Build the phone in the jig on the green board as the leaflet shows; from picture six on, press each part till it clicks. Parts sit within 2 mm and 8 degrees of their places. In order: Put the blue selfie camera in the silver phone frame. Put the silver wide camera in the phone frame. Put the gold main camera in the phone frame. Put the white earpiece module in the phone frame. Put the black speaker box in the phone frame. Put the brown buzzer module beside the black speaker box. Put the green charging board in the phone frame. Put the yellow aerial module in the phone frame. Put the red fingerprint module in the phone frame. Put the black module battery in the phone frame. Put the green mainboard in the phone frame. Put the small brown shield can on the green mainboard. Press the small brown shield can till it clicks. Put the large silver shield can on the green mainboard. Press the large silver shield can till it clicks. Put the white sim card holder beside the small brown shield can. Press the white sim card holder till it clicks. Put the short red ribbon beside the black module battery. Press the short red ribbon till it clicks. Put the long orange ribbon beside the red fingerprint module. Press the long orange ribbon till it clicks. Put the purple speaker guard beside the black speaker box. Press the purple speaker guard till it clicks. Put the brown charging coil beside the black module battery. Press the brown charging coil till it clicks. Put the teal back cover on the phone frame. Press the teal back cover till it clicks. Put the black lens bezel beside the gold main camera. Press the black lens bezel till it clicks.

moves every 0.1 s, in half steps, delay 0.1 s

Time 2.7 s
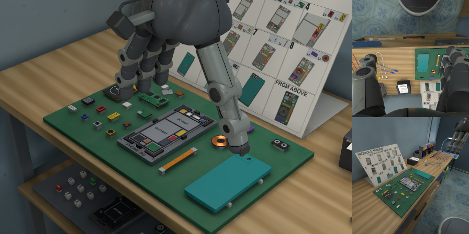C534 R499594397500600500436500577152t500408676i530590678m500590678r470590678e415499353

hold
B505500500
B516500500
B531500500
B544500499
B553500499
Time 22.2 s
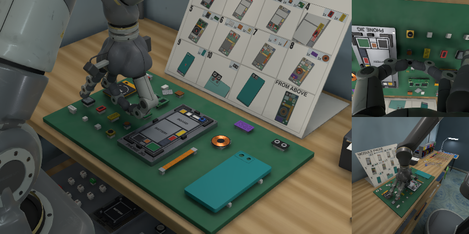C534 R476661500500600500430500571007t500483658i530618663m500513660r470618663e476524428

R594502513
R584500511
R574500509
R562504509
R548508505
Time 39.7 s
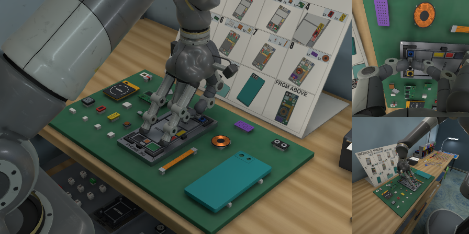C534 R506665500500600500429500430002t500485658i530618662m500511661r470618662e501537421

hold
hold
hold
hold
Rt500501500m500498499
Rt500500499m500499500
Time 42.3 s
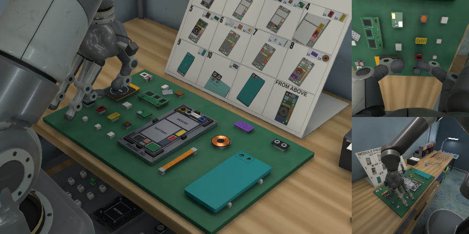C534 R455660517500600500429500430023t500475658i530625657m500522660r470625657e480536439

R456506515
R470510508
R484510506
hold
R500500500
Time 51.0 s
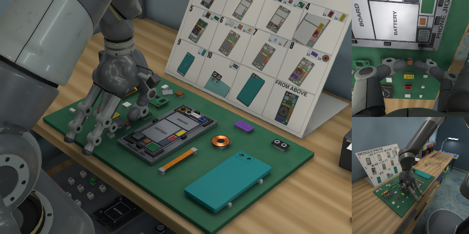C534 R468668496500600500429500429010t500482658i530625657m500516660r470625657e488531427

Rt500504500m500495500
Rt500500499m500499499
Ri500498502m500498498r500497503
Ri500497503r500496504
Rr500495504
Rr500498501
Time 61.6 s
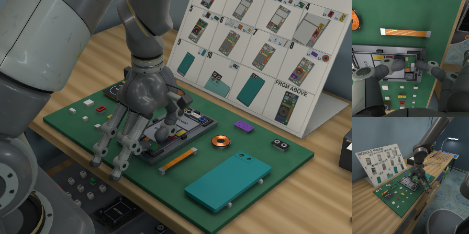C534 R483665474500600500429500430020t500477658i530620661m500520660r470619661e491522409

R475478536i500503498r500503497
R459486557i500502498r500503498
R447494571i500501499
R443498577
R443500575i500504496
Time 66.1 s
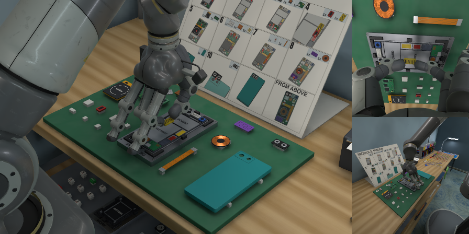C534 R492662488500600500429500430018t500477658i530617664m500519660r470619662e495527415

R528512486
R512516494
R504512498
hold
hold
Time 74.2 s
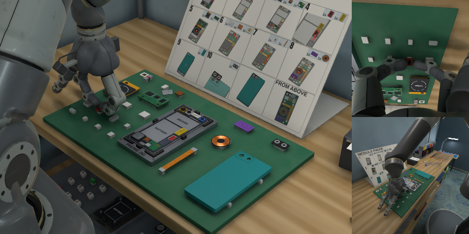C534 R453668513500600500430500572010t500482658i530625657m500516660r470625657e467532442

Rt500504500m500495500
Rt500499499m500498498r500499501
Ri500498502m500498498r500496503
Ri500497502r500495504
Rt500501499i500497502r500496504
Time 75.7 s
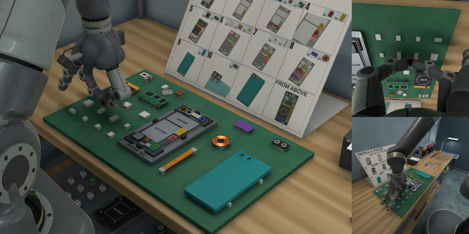C534 R457662509500600501430500571007t500484658i530618662m500514660r470618662e468528437

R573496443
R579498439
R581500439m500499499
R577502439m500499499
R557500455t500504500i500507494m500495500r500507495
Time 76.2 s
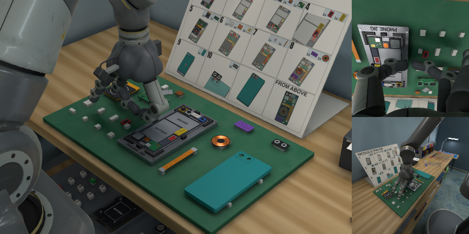C534 R480662492500600501430500571005t500484657i530618662m500512659r470618662e478521423

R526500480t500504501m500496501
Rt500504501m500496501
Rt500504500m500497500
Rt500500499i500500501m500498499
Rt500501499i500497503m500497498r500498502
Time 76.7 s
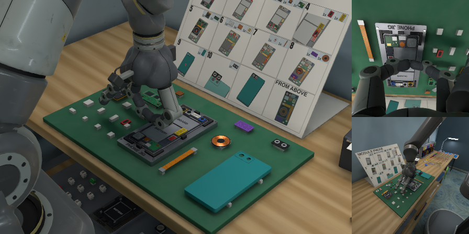C534 R483662489500600500430500572000t500488658i530625657m500509661r470625657e479521421

R496496502500496500500i500495504r500497502
R490492506500492500500i500497503m500498499r500497502
R486492510500478500500t500499500i500502498m500500499r500499500
R482496514500462500500t500495500m500506500r500502498
R482500514500452500500t500490501i500505496m500511500r500503497
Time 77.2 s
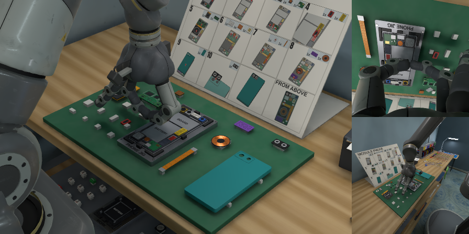C534 R481660491500600500419500559000t500486658i530619662m500509660r470622659e479521421

R482500514500446500500t500491500i500505496m500511500r500503498
R480500514500446500500i500505496
R480500514500446500500
R482500514500446500500
R480500514500446500500t500499500
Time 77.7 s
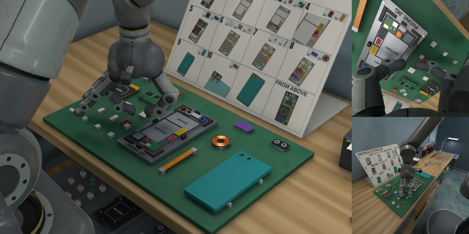C534 R476660495500600500401500515019t500478658i530624657m500520660r470625657e481523423

R480502514500446500500
R482500516500444500500
R482500514500444500500
R482502512500446502500
R482504512500448502500
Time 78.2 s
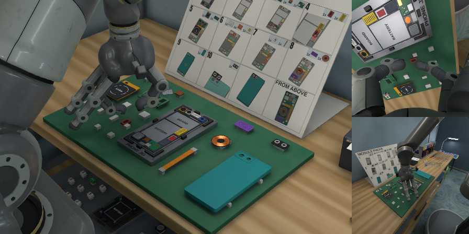C534 R471661499500600500407500463019t500477658i530625657m500520660r470625657e484526425

R484506512500452500500
R484512512500464500500
R488516508500478500500
R494514504500488500500
hold
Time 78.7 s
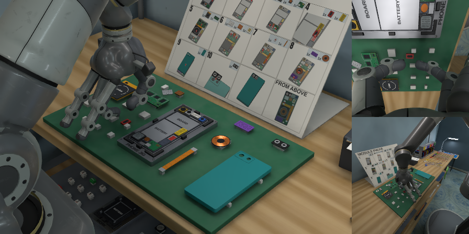C534 R467664502500600500425499433019t500477658i530625657m500520660r470625657e486531428

hold
R500512500
R500524500502502500500
R500524500
R498516498500502500500
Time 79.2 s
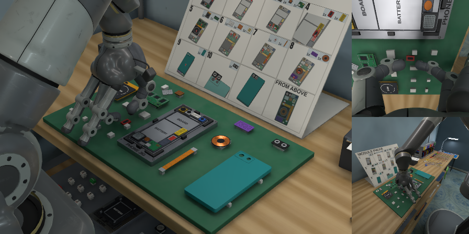C534 R467667502500600500425500433019t500477658i530625657m500520660r470625657e487532430

R498510500
R500508500
hold
hold
hold
Rt500505500m500495500
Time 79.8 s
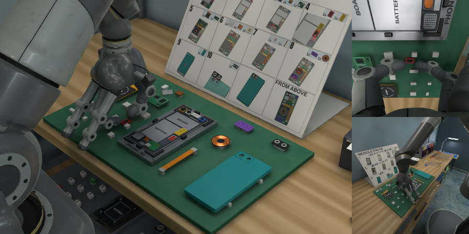C534 R467670502500600500425500434019t500477658i530625657m500520660r470625657e487534431

hold
Rm500495500
Rt500504500m500495500
Rt500499500i500498501m500498499r500499501
Rt500499499i500496503r500497502
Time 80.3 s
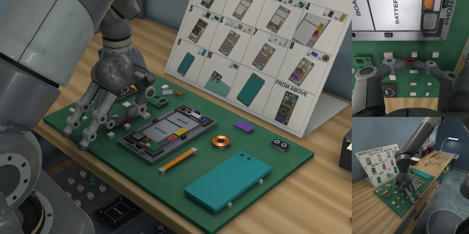C534 R467670502500600500425500434012t500481658i530625657m500517661r470625657e487534431

Ri500496504
Rt500501499i500497503m500498499r500497503
Ri500497503r500497503
Ri500499500
Rr500498501
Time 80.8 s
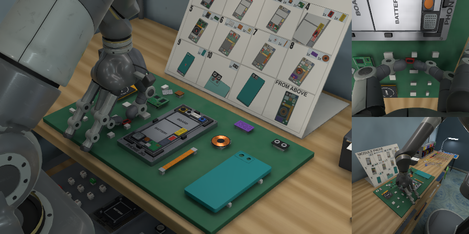C534 R467670502500600500425500434012t500480658i530618663m500516660r470620661e487534431

R500494500
R500484500r500499500
R504474496
R512468490
R526470480500498500500
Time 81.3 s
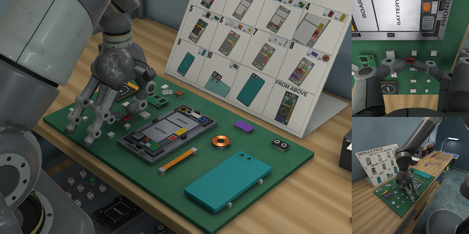C534 R467666501500600500425500434012t500480658i530615665m500516660r470618662e487532430

R543478465
R557488455500498500500
R565496449500496500500
R563500449
R557502453500498500500
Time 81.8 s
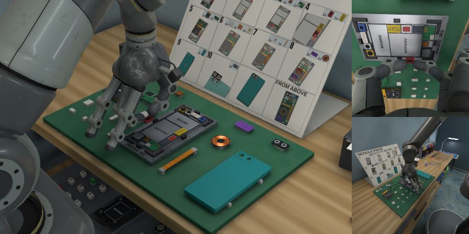C534 R481662490500600501427501432012t500480658i530615665m500516660r470618662e490526418

R547504461
R540506469498498500500
R528510480
R514514490
R504512496
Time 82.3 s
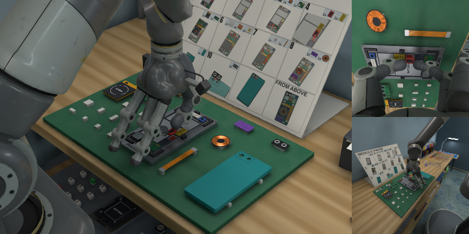C534 R492663482500600500428500431012t500480658i530615665m500516660r470618662e495525411

hold
R500502500
R500500500
hold
R500500500500498500500
R500500502500496500500
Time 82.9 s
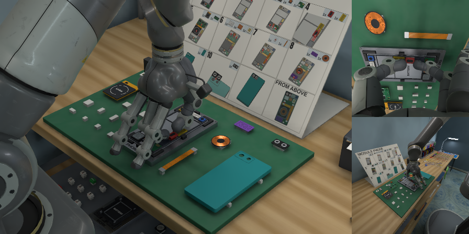C534 R492665481500600500428500431012t500480658i530615665m500516660r470618662e495526411

R502502502502496500500
hold
R500504500
hold
R500502500
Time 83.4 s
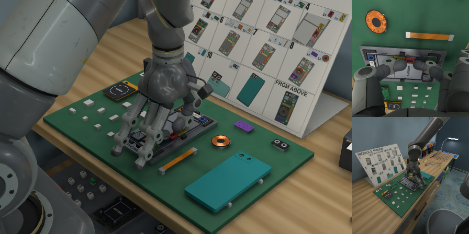C534 R492665482500600501430501429012t500480658i530615665m500516660r470618662e496526411

hold
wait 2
Rt500501500i500503498m500499500
Rt500499500i500501500m500499500
Rt500498500m500502500
Rt500497500m500503500
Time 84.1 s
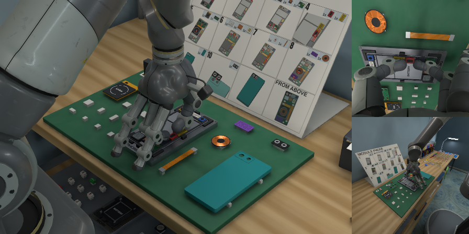C534 R492666482500600501429501429013t500480658i530616664m500516660r470618662e496526411

hold
hold
R498494500
R498480504
R492474514500508500500t500492500i500504496m500508500r500503498
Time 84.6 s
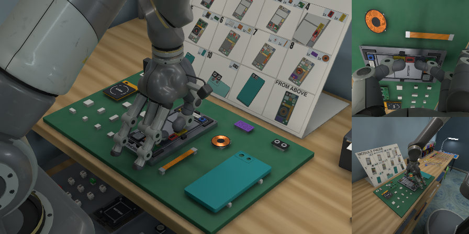C534 R492665482500600501430500429018t500477658i530615665m500519660r470618662e496526411

R482480530500522500500t500485502i500507494m500517501r500505496
R473490544498536500500i500505496m500516502r500505496
R469496552498546500500i500505496r500504497
R467498556500552500500i500505496
R465498559502556500500i500505496m500501500r500501499
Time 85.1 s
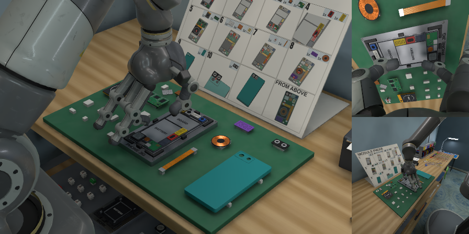C534 R486661492500600500411500454048t500464659i530619662m500535662r470624657e491526417

R465498559500556500500i500505495
R465500561500556500500
R463500563500556500500i500504496
R463500561500556500500
R465500559502556500500i500505496
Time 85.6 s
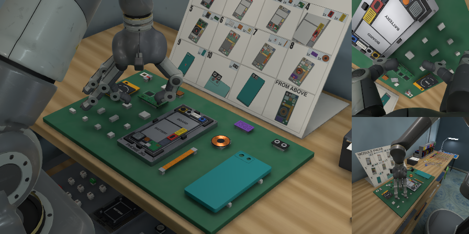C534 R476660509500600500400500506050t500462660i530620661m500536662r470624657e483530430

R467500558502556500500i500505496
R467498556500556500500
R469500554500554500500i500501499
R471500550502550500500i500501499e474522532
R473502544502542500500e478522528
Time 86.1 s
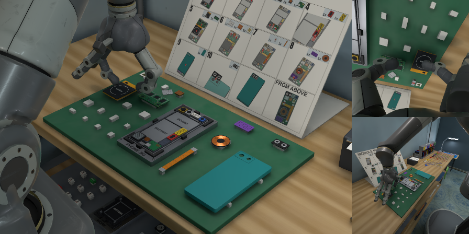C534 R467661525500600500418500557050t500462660i530624658m500536662r470624657e474536442

R479506536500530498500e480522526
R482512528500516500500
R490512516
R498506504502500500500
hold
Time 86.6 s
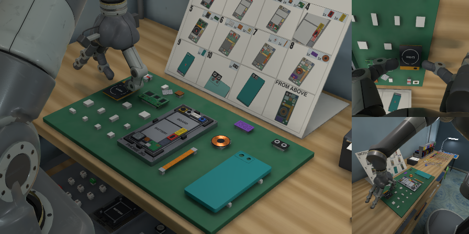C534 R462663533500600500430500572050t500462660i530623658m500536662r470624657e470542449

hold
hold
R500510502
R500518502
R500520502
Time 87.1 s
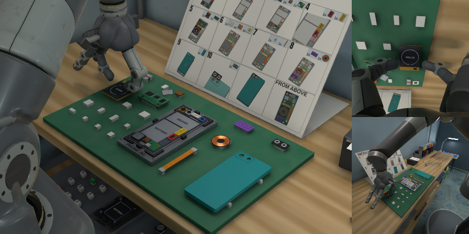C534 R462664533500600500430500571050t500462660i530623658m500536662r470624657e470542449

R500516500
R500510498
R500506498
hold
hold
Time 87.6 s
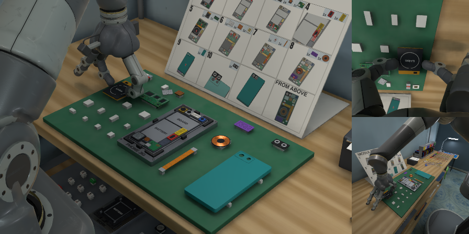C534 R462668533500600500430500571050t500462660i530623658m500536662r470624657e470544450

R500500500t500504498m500496498
Rt500505498m500495498
hold
Rt500499499i500501499m500500499
Rt500500499i500499500m500499499r500497503
Ri500498501r500495504
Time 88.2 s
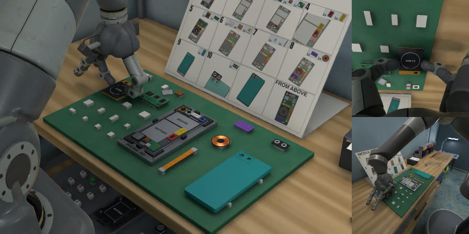C534 R462668533500600500430500571045t500465658i530623659m500533660r470624657e470544450

Ri500499501r500494505
Ri500501499r500495504
Rr500496503
R500498500
R502488500i500498501
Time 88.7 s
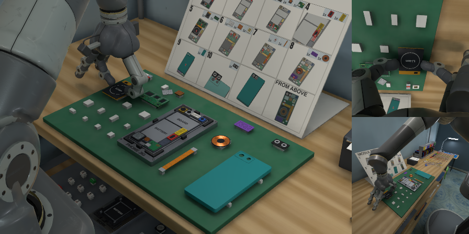C534 R462668533500600500430500571045t500464658i530619661m500533660r470617663e470544450

R502478496i500496503r500499501
R510472482
R518472466
R529480448t500502500i500508493m500497500r500509493
R521492460t500503500m500495500
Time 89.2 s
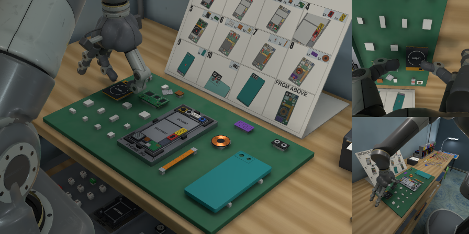C534 R466661526500600501430500571043t500465658i530618663m500532660r470618662e472537444

R508498484t500505500
Rt500506500m500495500
R500500500500500500500t500505500m500495500
Rt500504500m500495500
Rt500503500m500495500
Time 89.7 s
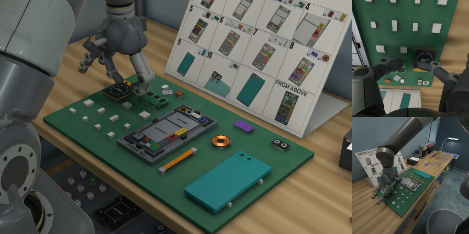C534 R467661524500600501430499571030t500471658i530624657m500525660r470625657e473536442

Rt500503500m500495500
Rt500504500m500495501
R500500500t500504500m500495501
Rt500504500m500495500
Rt500504500m500494500
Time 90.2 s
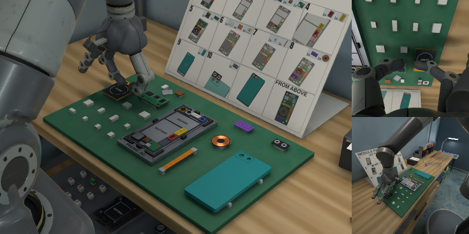C534 R467661524500600501430499571019t500475658i530624657m500517661r470625657e473535442

Rt500505500m500494500
Rm500495500
Rt500505499m500494499
Rt500505499
Rt500505499
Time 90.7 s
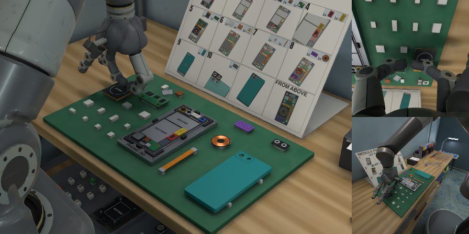C534 R467661524500600501430499571004t500481658i530624657m500509660r470625657e473536442

Rt500505499m500498500
R498498502t500505500
R496496504t500494500m500512500
R496498508t500485500m500520500
R494498510t500477501m500526502
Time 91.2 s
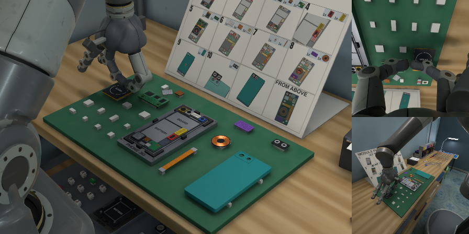C534 R467661525500600501430499571006t500483658i530624657m500513660r470625657e473536442

R492500512t500481502m500519503
R492500514m500511502
R492500516
R492500516
R490500516498500500500
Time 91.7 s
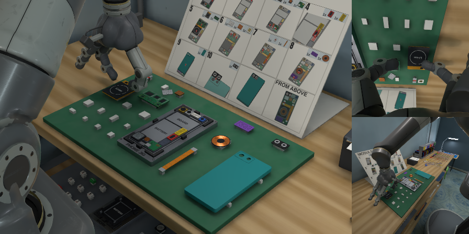C534 R465661529500600501430499571049t500462659i530624657m500535662r470625657e472538445

R490500516
R492502514
R494504512
R494506508
R496508506
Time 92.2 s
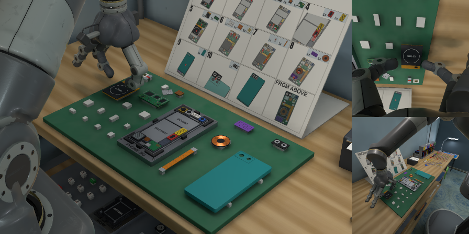C534 R462661532500600500430500571051t500461660i530624657m500536662r470625657e470541448

R498508504
hold
hold
hold
R502512498
R502522498
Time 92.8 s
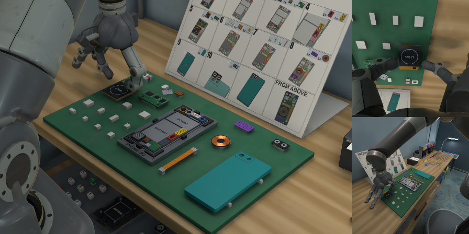C534 R462663533500600500430500571051t500462660i530624657m500536662r470625657e470542449

R502522500
R500516500
R500510500
R500506500
hold
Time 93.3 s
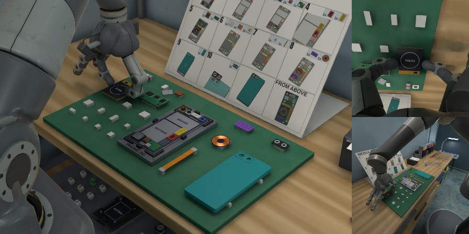C534 R462668533500600500430500571051t500461660i530624657m500536662r470625657e470544451

hold
R500500498t500506498m500496498
hold
Rt500500499m500496498
Rt500499500i500499502m500499500r500499501
Rt500499500i500497503r500497502
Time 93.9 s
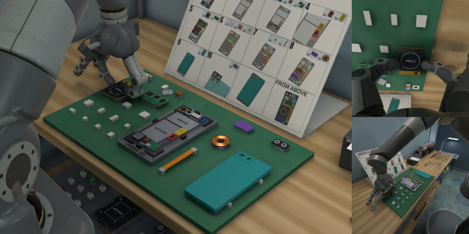C534 R462668533500600500430500571045t500465659i530624657m500533661r470625657e470545451

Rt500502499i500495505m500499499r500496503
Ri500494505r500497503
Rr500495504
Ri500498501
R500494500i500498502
